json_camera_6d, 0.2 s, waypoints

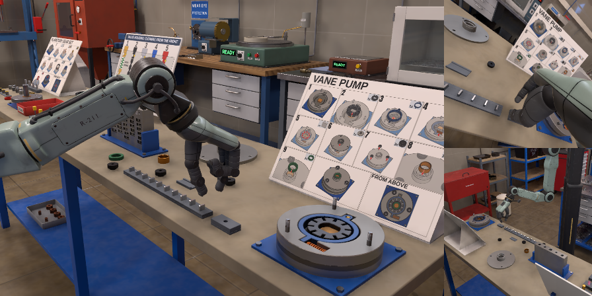R -22 77 895, 1 95 30, 87 -16 47, 9, tips 19 36 149, 21 76 150, 8 52 90, -13 48 80. Base. Camera 430, 0 -95 -31
{"arm": {"position": [-0.022, 0.077, 0.895], "rotation": [-0.500, -0.257, 0.827, 0.866, -0.159, 0.474], "gripper": 0.009, "thumb": [0.019, 0.036, 0.149], "index": [0.021, 0.076, 0.150], "middle": [0.008, 0.052, 0.090], "ring": [-0.013, 0.048, 0.080]}, "base": [0.000, 0.000, 0.000]}

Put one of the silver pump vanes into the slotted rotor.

{"arm": {"position": [-0.039, 0.086, 0.916], "rotation": [-0.609, -0.246, 0.754, 0.794, -0.190, 0.578], "gripper": 0.009, "thumb": [0.019, 0.036, 0.149], "index": [0.021, 0.076, 0.151], "middle": [0.008, 0.053, 0.089], "ring": [-0.013, 0.048, 0.080]}, "base": [0.000, 0.000, 0.000]}
